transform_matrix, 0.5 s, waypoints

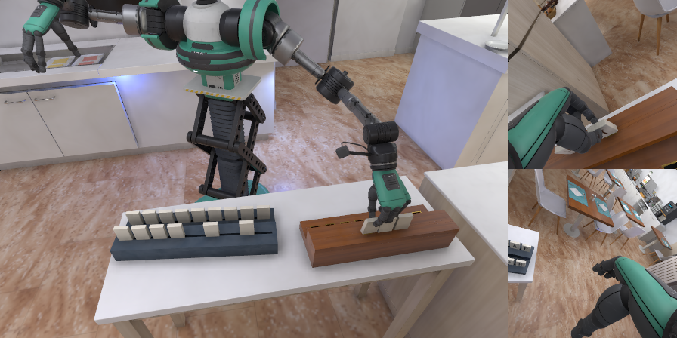R 462 -221 466, 0 0 -100, 100 0 0, 96, tips 15 -12 123, 21 106 124, 4 106 125, -13 107 122, -28 104 102. L 429 677 143, 1 -4 -100, -81 -58 1, 3, tips 15 -32 124, 17 -54 125, 6 -45 63, -10 -43 56, -22 -42 51. Base. Camera 985 608 731, -69 -33 -64, -40 92 -4
right matrix: -0.001 1.000 -0.002 0.462 1.000 0.001 -0.001 -0.221 -0.001 -0.002 -1.000 0.466; gripper: 0.096; thumb: 0.015 -0.012 0.123; index: 0.021 0.106 0.124; middle: 0.004 0.106 0.125; ring: -0.013 0.107 0.122; little: -0.028 0.104 0.102
left matrix: 0.583 -0.812 0.010 0.429 -0.811 -0.583 -0.036 0.677 0.035 0.013 -0.999 0.143; gripper: 0.003; thumb: 0.015 -0.032 0.124; index: 0.017 -0.054 0.125; middle: 0.006 -0.045 0.063; ring: -0.010 -0.043 0.056; little: -0.022 -0.042 0.051
base: 0.000 0.000 0.000

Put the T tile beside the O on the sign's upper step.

right matrix: 0.000 1.000 -0.002 0.462 1.000 0.000 -0.001 -0.221 -0.001 -0.002 -1.000 0.466
left matrix: 0.583 -0.812 0.010 0.430 -0.811 -0.583 -0.035 0.677 0.035 0.012 -0.999 0.132; gripper: 0.000; thumb: 0.016 -0.042 0.121; index: 0.018 -0.043 0.121; ring: -0.010 -0.043 0.055; little: -0.021 -0.041 0.051
